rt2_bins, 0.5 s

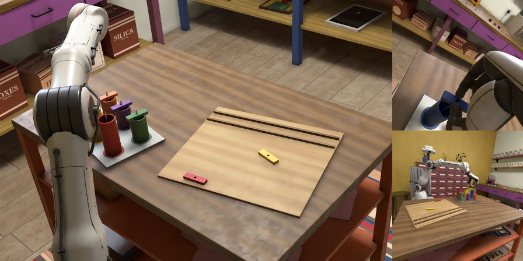R 560 518 132, 2 6 -100, 35 93 7, 3, tips 24 49 154, 26 82 156, 9 64 89, -15 61 79, -31 60 72. Base. Camera -312 -599 902, 64 51 -57, 57 -82 -10

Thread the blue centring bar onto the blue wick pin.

0 128 128 111 128 128 128 255 128 128 128 128 128 128 128 128 128 128 128 128 128 128 128 128 128 128
